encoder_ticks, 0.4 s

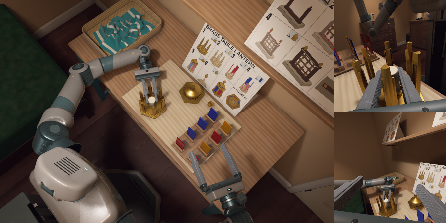R joints 32 25 20 137 -81 86 15, 475 -178 1197, 37 93 -7, 86 -37 -36, 128. L joints 49 44 -53 70 -45 101 -98, 533 225 884, -50 -83 -26, -86 51 1, 36. Torso joints 682. Base. Camera 212 -248 2166, 25 27 -93, 75 -67 0
2411,2336,2279,3602,1131,3025,2222,128,2605,2543,1440,2844,1538,3196,937,36,682,0,0,2048

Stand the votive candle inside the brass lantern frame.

2411,2336,2279,3602,1132,3025,2222,128,2600,2538,1438,2835,1530,3196,927,29,682,0,0,2048
